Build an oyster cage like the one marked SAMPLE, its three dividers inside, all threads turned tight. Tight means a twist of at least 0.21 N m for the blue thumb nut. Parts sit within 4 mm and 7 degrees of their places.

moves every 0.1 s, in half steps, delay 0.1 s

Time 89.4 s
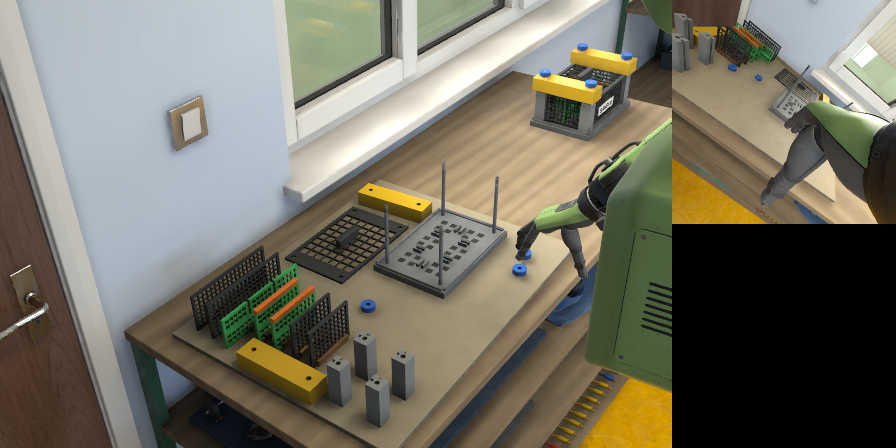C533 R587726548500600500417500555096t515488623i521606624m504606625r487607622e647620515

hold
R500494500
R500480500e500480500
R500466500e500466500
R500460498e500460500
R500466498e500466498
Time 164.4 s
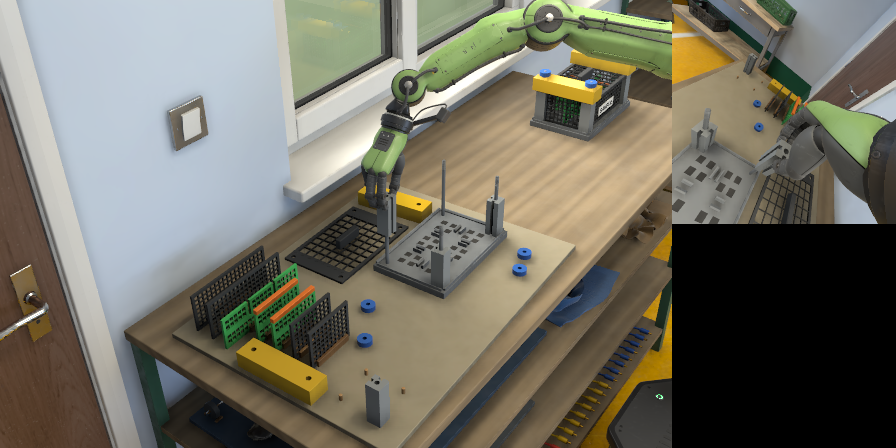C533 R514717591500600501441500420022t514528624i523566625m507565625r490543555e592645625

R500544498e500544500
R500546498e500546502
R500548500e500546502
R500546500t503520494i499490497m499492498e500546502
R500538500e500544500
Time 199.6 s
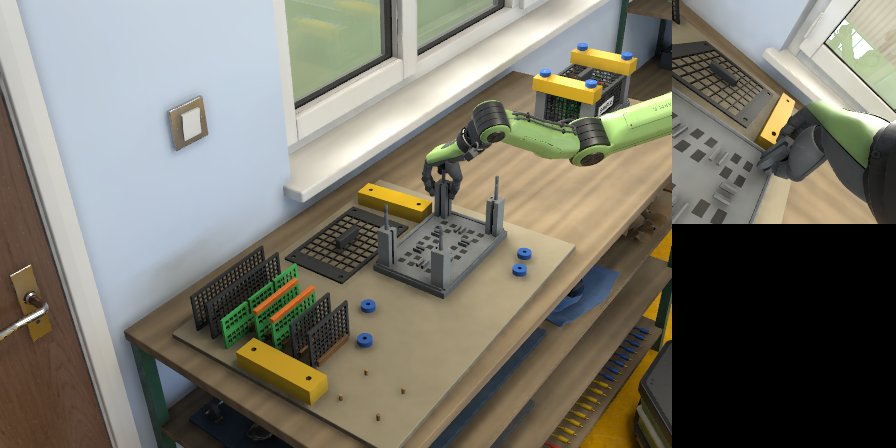C533 R546739636501600503418499558029t514524624i524567625m506567626r490543556e627720651

Rt500495500i500505500r500499505
Rt500498500r500497506
Ri500502500r500498506
Rr500499505
hold
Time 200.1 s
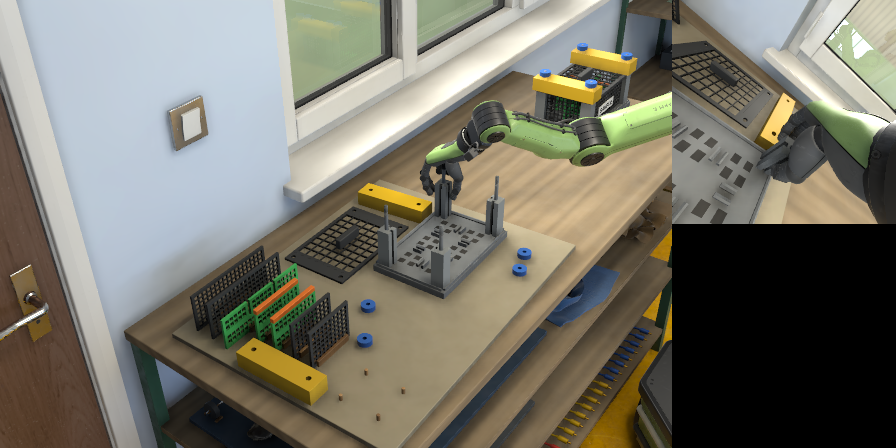C533 R546739636501600503418499558038t514520624i524573625m506574626r490540564e627720651

hold
R500498500r500500501
R500486500e500486500
R500470500e500468500
R500454498e500456500
R502446499e498452500
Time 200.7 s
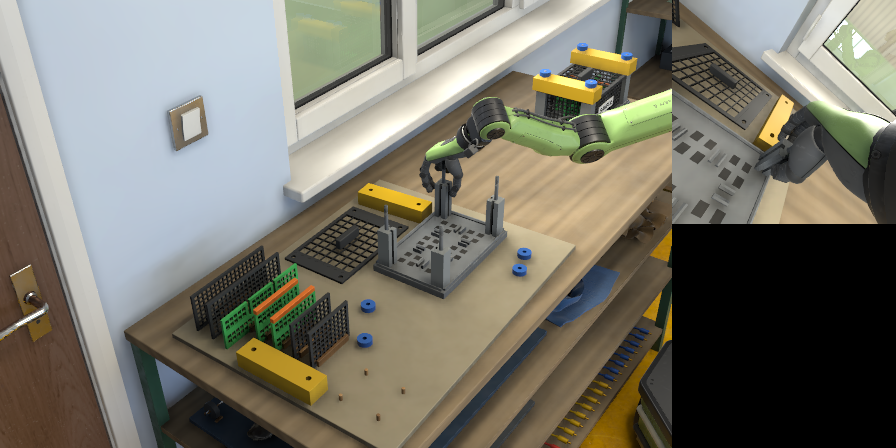C533 R546735636501600503418499558038t514520624i524573625m506574626r490540566e627715651

R500444498e498450500
R500450500e500452500
R500452500e500454500
R500452500e500454500
R500452500e500454500
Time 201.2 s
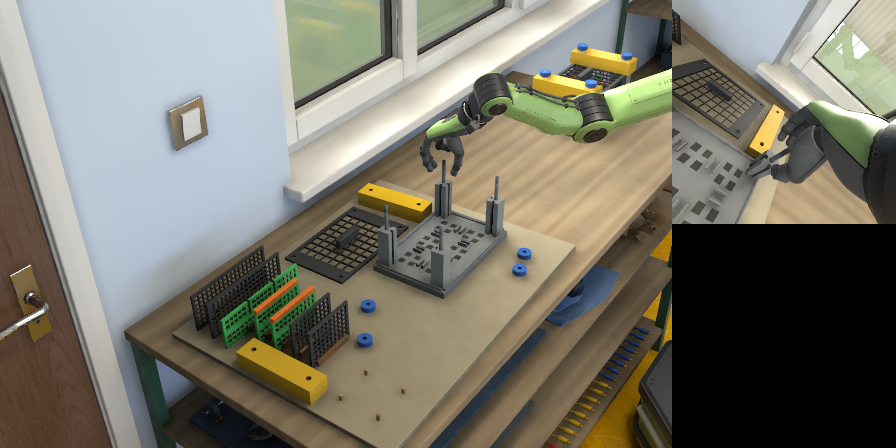C533 R546721636501600503418499558038t514520624i524573625m506574626r490540566e627702651

R500460500e500456500
R500474500e502468500
hold
hold
hold
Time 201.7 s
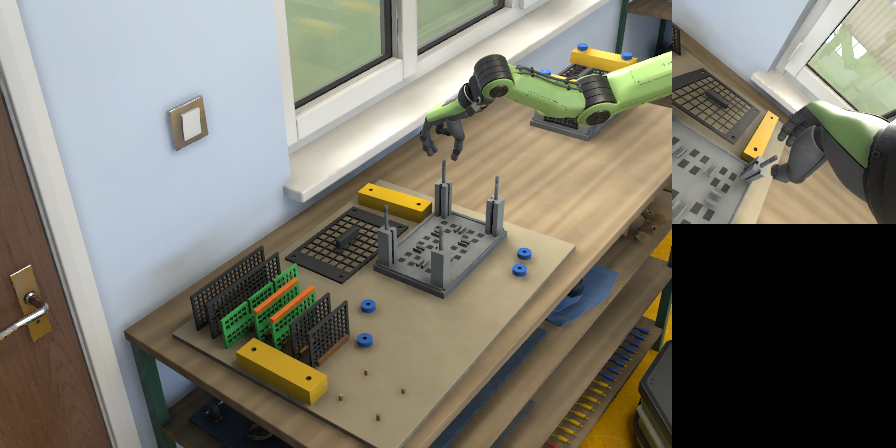C533 R546714636501600503418499558038t514520624i524573625m506574626r490540566e627695651

hold
hold
B501500500
B505500500
B512500500
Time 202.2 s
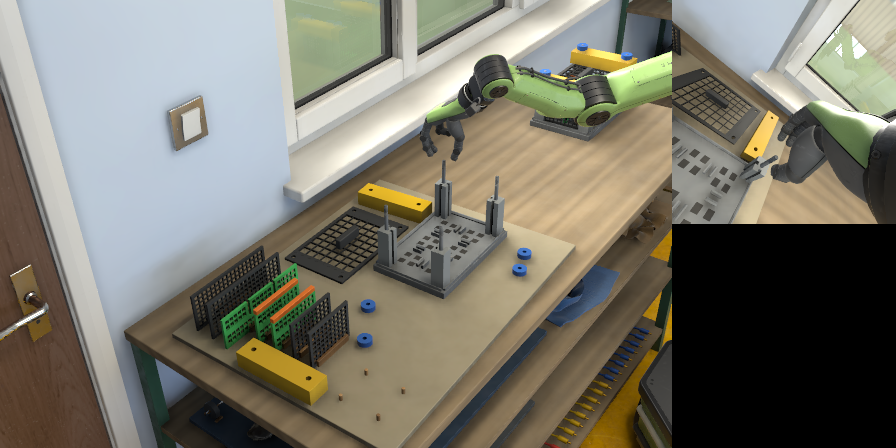C533 R546714635501600503418499558038t514520624i524573625m506574626r490540566e627695650

B521500500
B529500500
B536500500
B543500499
B549500499
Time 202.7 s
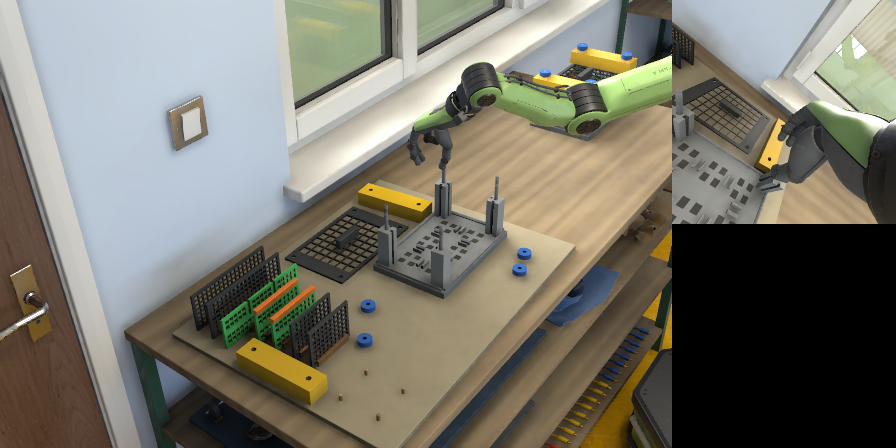C533 R536714623501600503418499558038t514520624i524573625m506574626r490540566e617695638

B555500499
B561500500
B565500499
B568500499
B571500499
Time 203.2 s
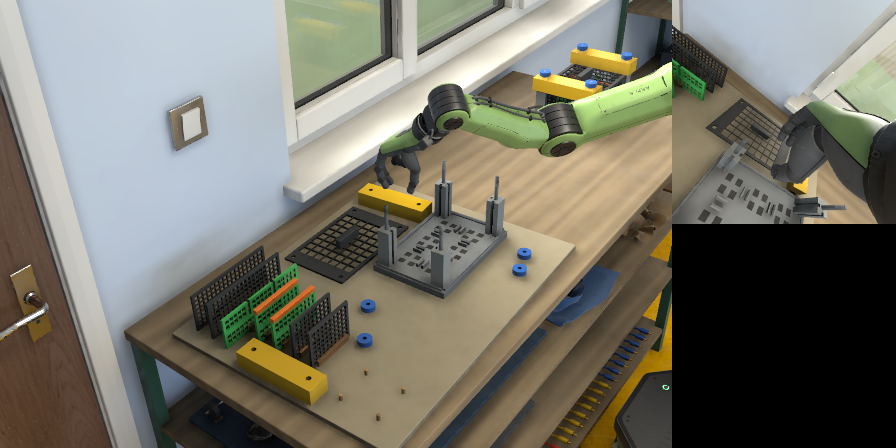C533 R516714598501600503419499558038t514520624i524573625m506574626r490540566e597695613

B573500499
B575500499
B574500499
B574500500
B572500499
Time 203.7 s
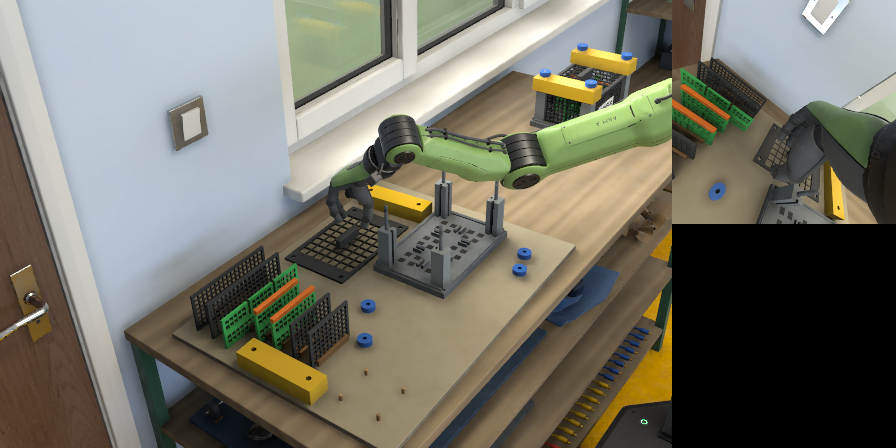C533 R492714568501600503419499558038t514520624i524573625m506574626r490540566e573695583

B570500499
B566500499
B562500500
B557500500
R502498500 B551500500
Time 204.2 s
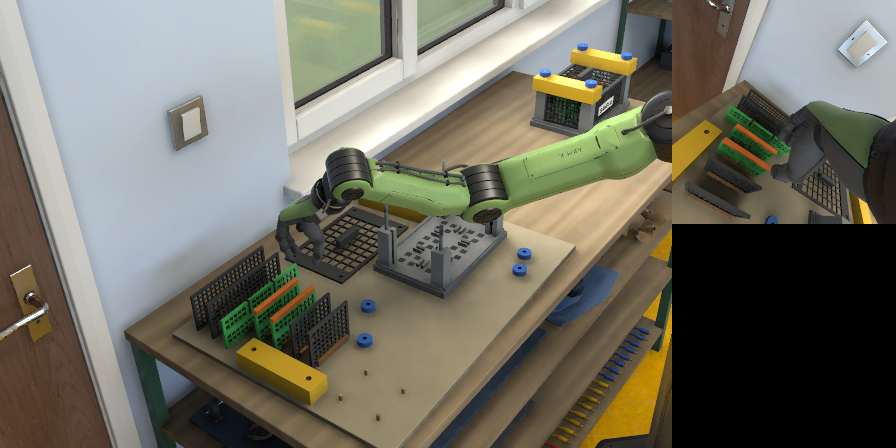C533 R470714542501600503419499558038t514520624i524573625m506574626r490540566e552695557

B544500499
B538500499
B531500499
B523500500
B515500500
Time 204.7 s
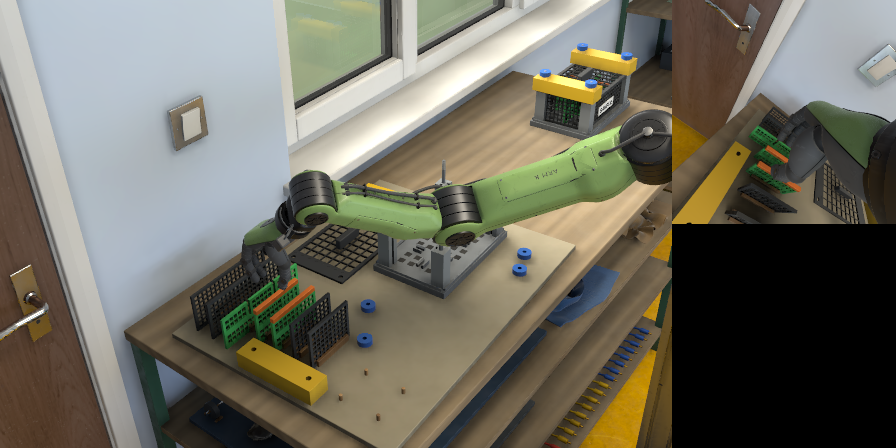C533 R459714528502600503419499559038t514520624i524573625m506574626r490540566e540695542

B507500500
hold
hold
R488494516t501504500i499495500m500494499
R470488532498502501500
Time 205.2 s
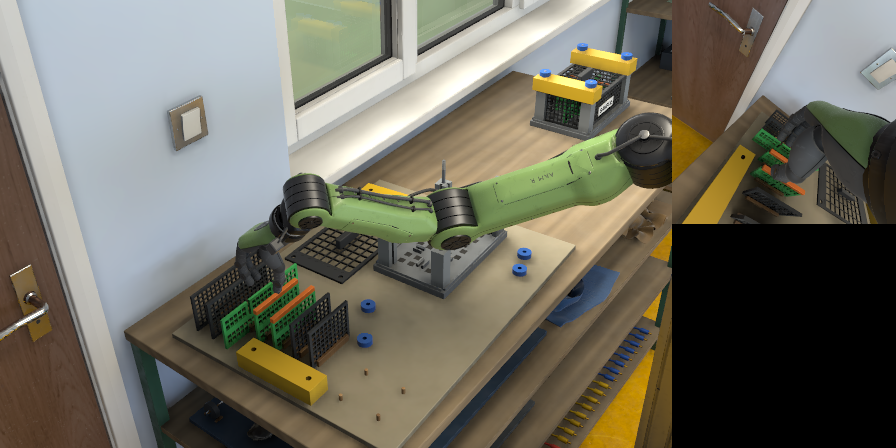C533 R457714528501600503419499558036t515521624i524572625m506573626r490540566e539695541

R454480555497504503500t500504500i500495500m500495500
R448474570494504507500t500503500i500495500m500496500
R448472580494504509500t500503500
R449472582493502511500t500504500
R453472583493502511500t500501500
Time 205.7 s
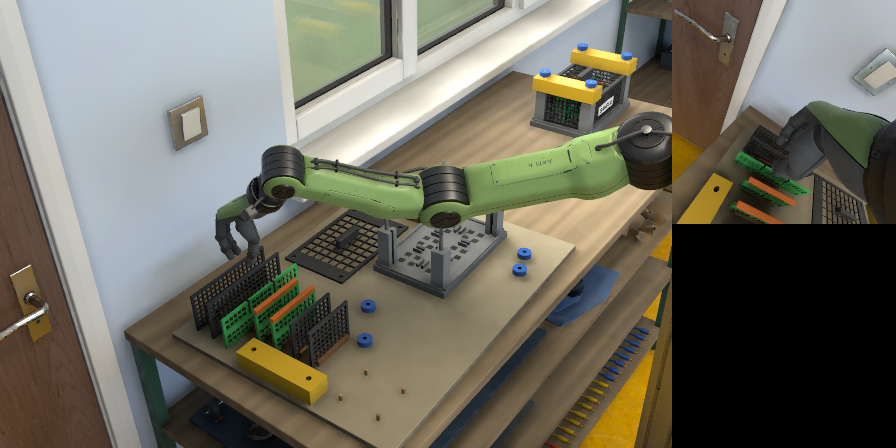C533 R444708546496600498421498561023t515527624i523565625m506566625r490540566e535683545

R457472584493502513500t501507498i500496499m500496499r500500498
R462474581492500515500t500502500i500499500m500499500r499500500
R468476574492500515500t500507499i500497499m500497499r500500499
R478480558495500513500t499499500i500501500m501500500r500500501
R484486541495500511500t500497501i500502501m500501501
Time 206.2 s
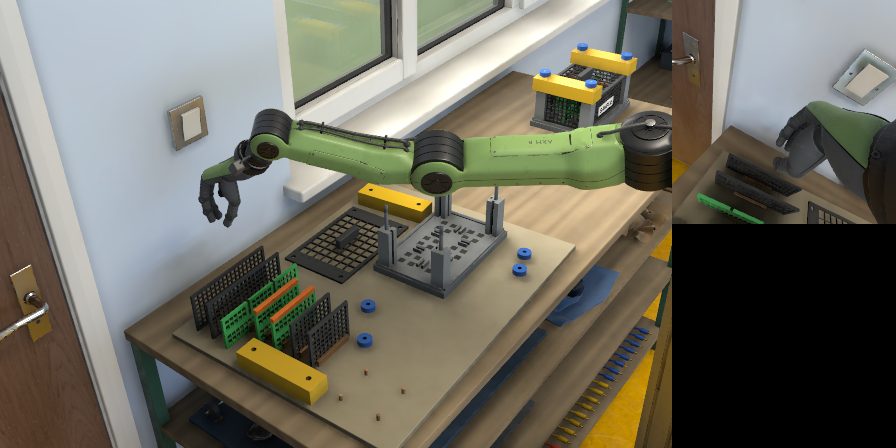C533 R435702565485599491422494562014t515533623i523562624m506563624r490540565e534670551

R491492520t500496501i500503501m500502501
Rt500498501
hold
R500500500
hold
hold
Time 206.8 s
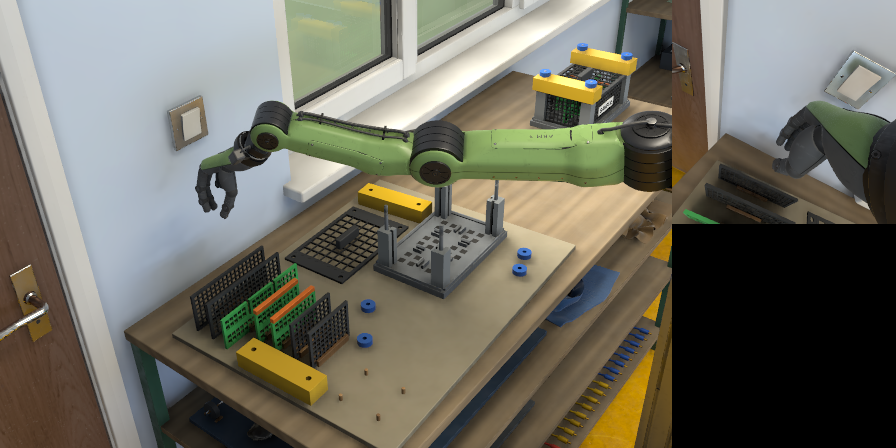C533 R434701568483598490422492562021t515529624i524565625m506565625r490540566e534669552

R502506499e500508500
R500518498e500520500
R500530498e500534500
R500542500e500544500
R500552500e500548500
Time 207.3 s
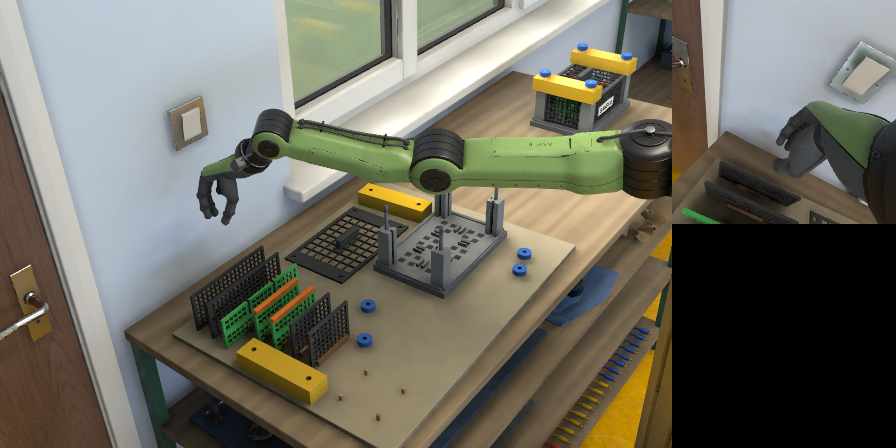C533 R434707568483598490422492562021t515529624i524565625m506565625r490540566e534675552

R500558500e500550500
R502554500e500548500
R502550499e500548500
R502546500e500548500
R502546500e500548500
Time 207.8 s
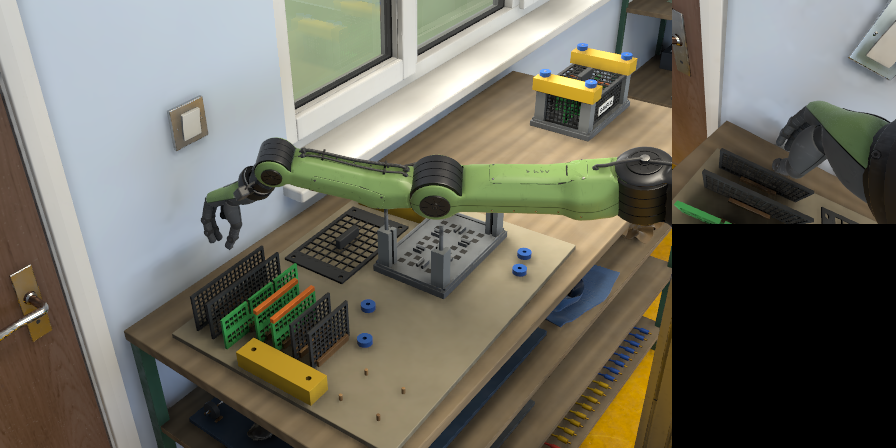C533 R434721568483598490422493562021t515529624i524565625m506565625r490540566e534688551

R502548500e500548500
R502548499e500548500
R500544498e500548500
R500546498e500548500
R502546500e500546500
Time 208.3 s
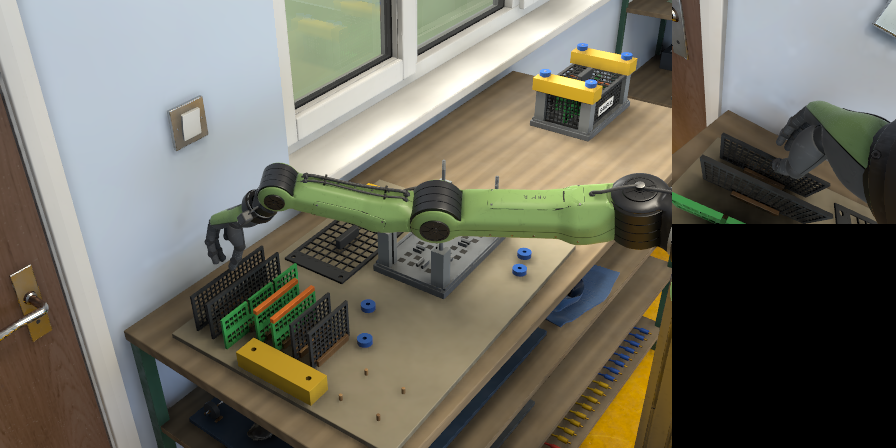C533 R433733568483598490422492562021t515529624i524565625m506565625r490540566e534700551

R502540500e500546500
R502528500e500542502
R502516500
hold
R500498500
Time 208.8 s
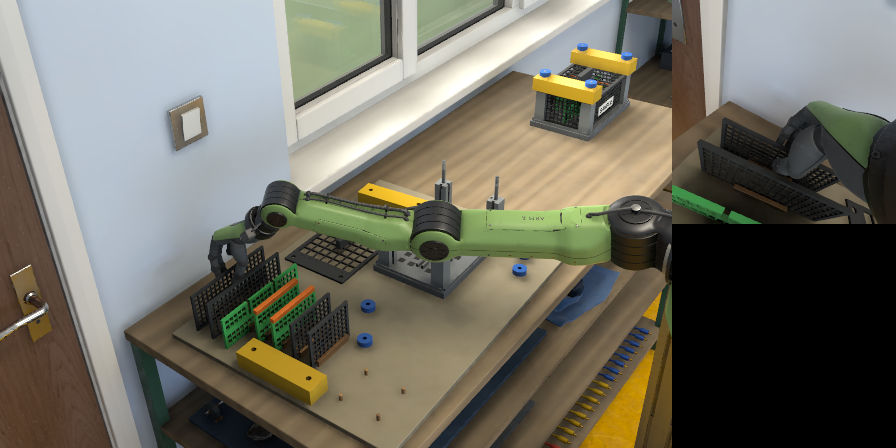C533 R434740568483598490422492562021t515529624i524565625m506565625r490540566e534708552

hold
hold
Rt500505500i500496500m500496500
Rt500506500i500495500m500495500
Ri500495500m500495500
Rt500505500i500494500m500495500
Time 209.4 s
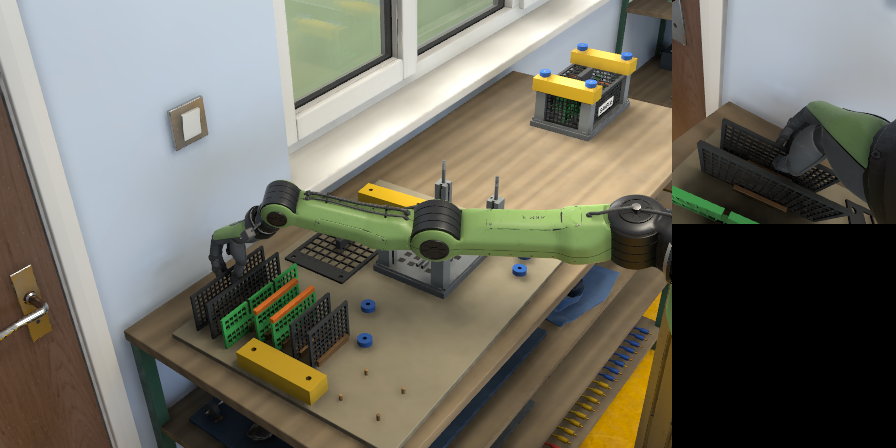C533 R434740568483598490422492562011t515534625i524560626m506560625r490540566e534708552

Rt500505500i500494500m500495500
Rt500505500i500494500m500495500
Rt500505500i500494500m500495500
Rt500502499i500498499m500499499
Rt500507497i499496498m500498498r500500499
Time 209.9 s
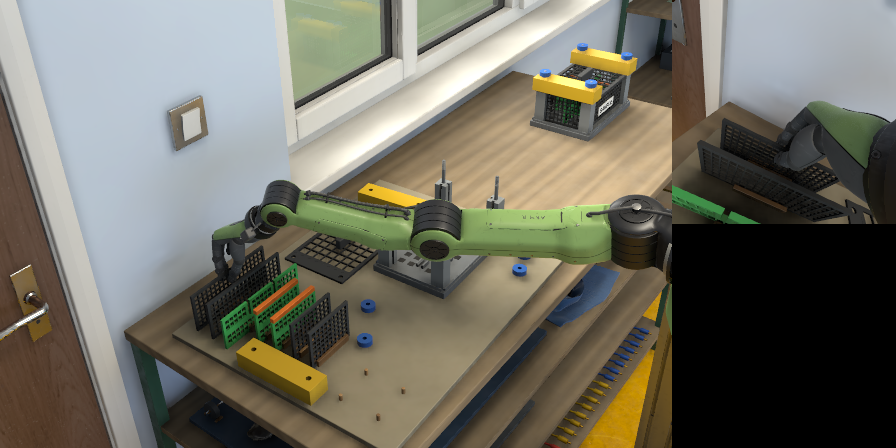C533 R434740568483598490422492562002t515537625i524554626m506555626r490540566e534708552

Rt501513495i498495497m500496497r500500497
Rt502516494i498493497m500494497
Rr500500497
Rt502514495m499494497r500500497
hold
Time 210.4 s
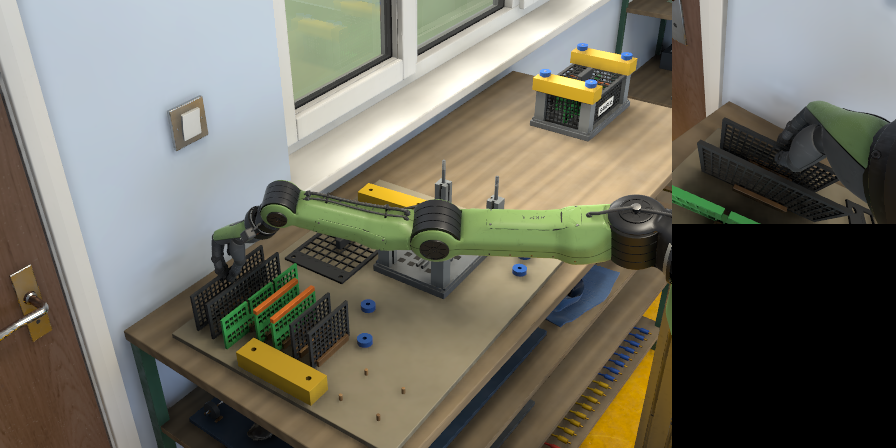C533 R434740568483598490422492562000t515539624i524554625m506555625r490540561e534708552

Rr500500497
hold
R500496498r500501497
R500488498e500492500
R500480500e500482500
R500472500r500501499e500472500
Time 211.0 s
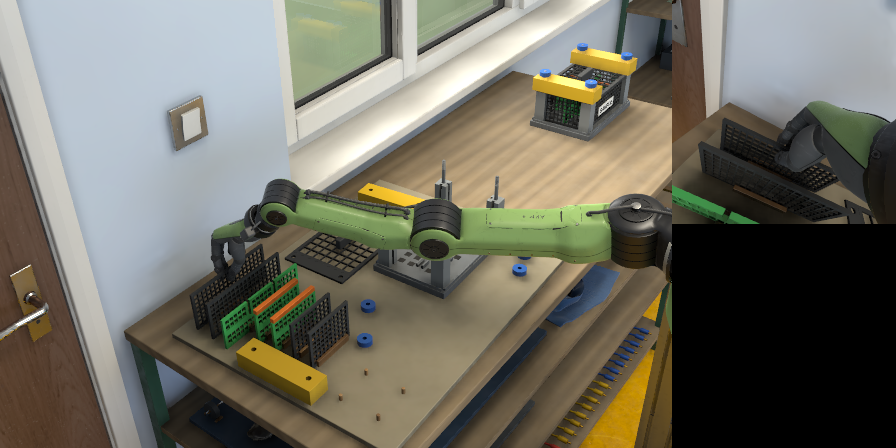C533 R434738568483598490422492562000t515539624i524554625m506555625r490541557e534706552

R502466500e500466500
R500460500e500462500
R500454500r500501499e500460500
R500446500e500458502
R500450500e500458500
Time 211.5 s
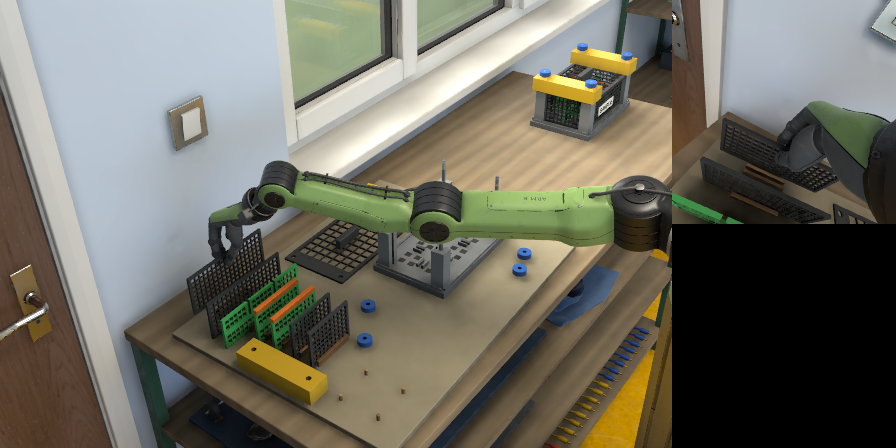C533 R434727568482598490422492562000t515539624i524554625m506555625r490543556e534696552

R500454500e500456500
R500456500e500456500
R500456498e500458500
R500454498e500458500
R500454500e500458500
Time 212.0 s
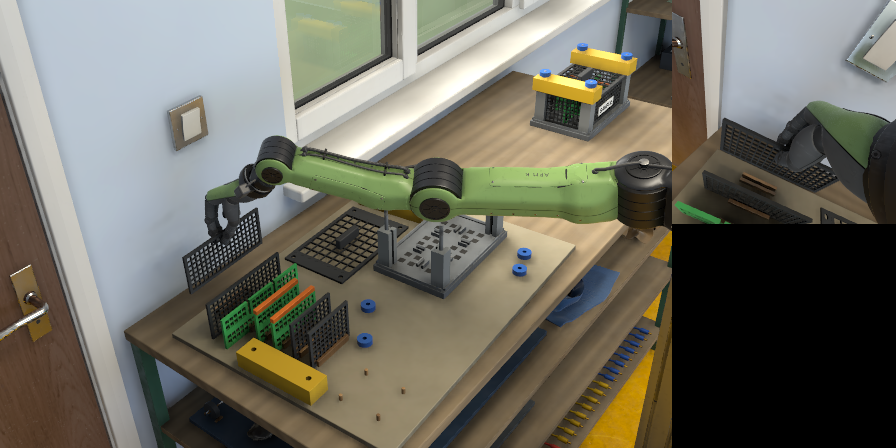C533 R434715568482598490422492562000t515539624i524554625m506555625r490543556e534684552

R500454500e500456500
R500454500e500456500
R500456500e500456500
R500454500e500456500
R500452500e500456500
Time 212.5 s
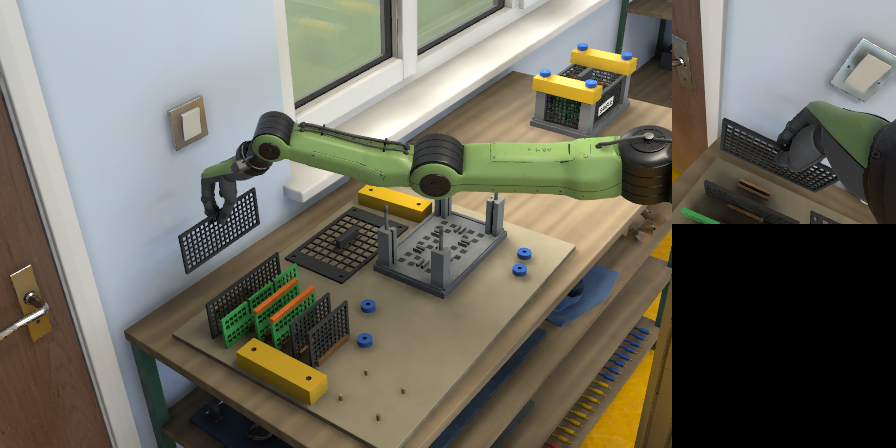C533 R434703568483598490422492562000t515539624i524554625m506555625r490543556e534673552

R500454500e500458500
R500458500e500458500
R500456500e500458500
R500456498e500458500
R500454498e500458500
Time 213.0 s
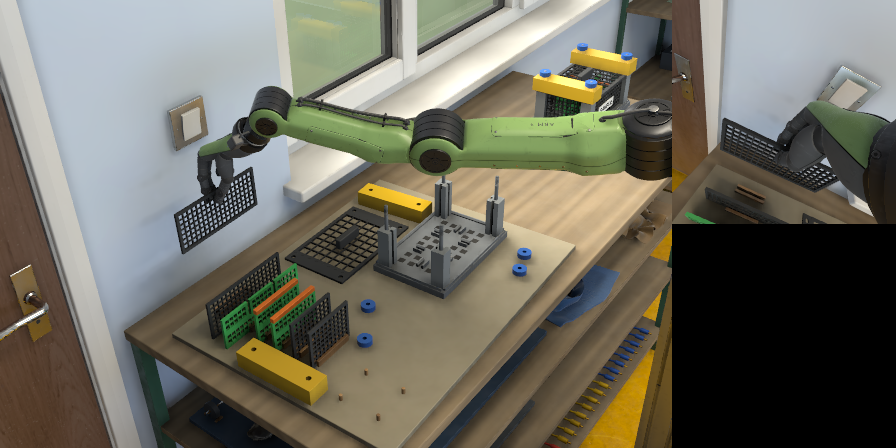C533 R434692568482598490422492562000t515539624i524554625m506555625r490543556e534661552

R500456500e500458500
R500458500e500458500
R500456500e500458500
R500454500e500458500
R500452500e500458500
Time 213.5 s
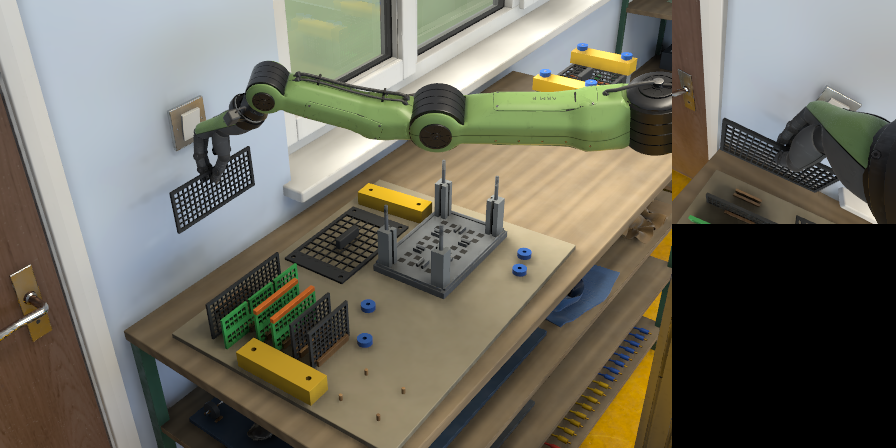C533 R434680568482598490422492562000t515539624i524554625m506555625r490543556e534650552

R500454500e500458500
R500456500e500458500
R500456500e500458500
R500458500e500458500
R500458498e500458500
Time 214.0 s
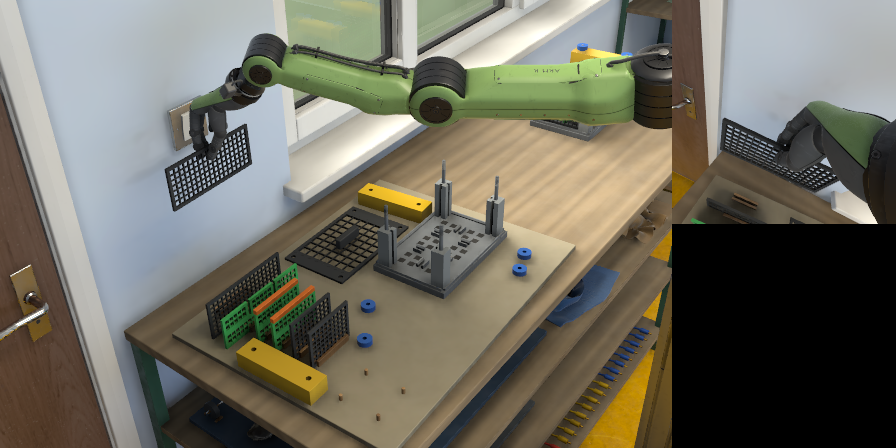C533 R434669568482598490422492562000t515539624i524554625m506555625r490543556e534638552

R500456498e500458500
R500456498e500458500
R500454500e500458500
R500456500e500458500
R500460500e500458500
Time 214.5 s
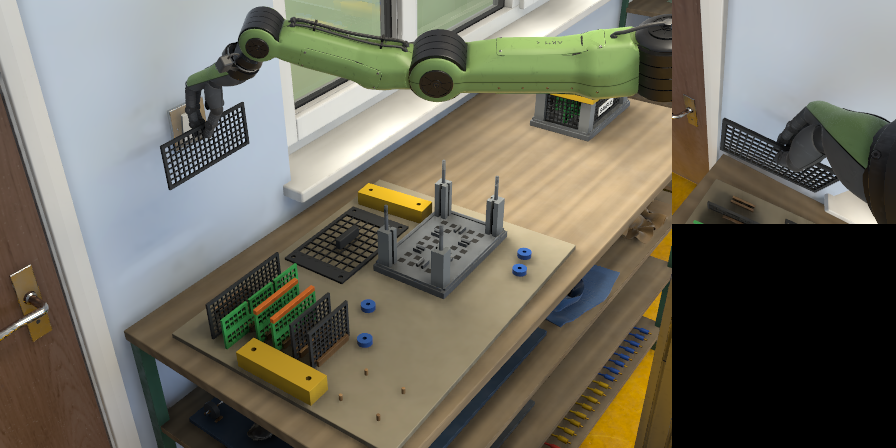C533 R434657568482598490422492562000t515539624i524554625m506555625r490543556e534627552

R500468500e500460500
R500478500e500472500
R500484498e500484500
Re500494500
hold
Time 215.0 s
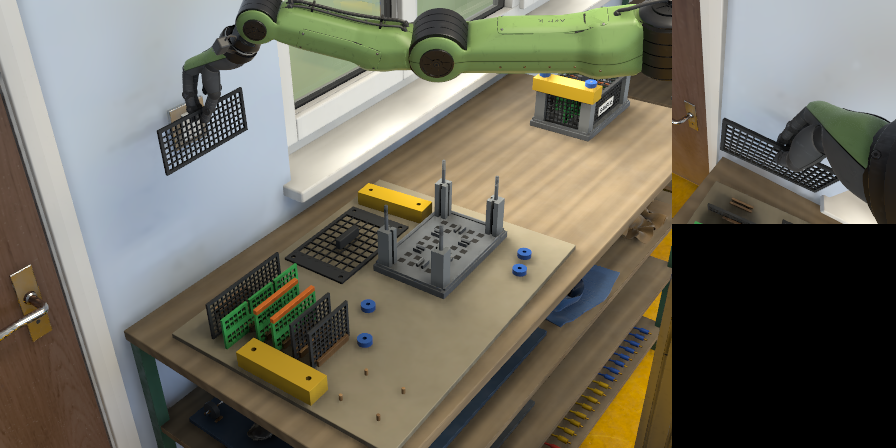C533 R434652568483598490422492562000t515539624i524554625m506555625r490543556e534620552

hold
hold
Ri498492497m500494498 B494500500
B484500500
B473500500
R508494510 B465500499
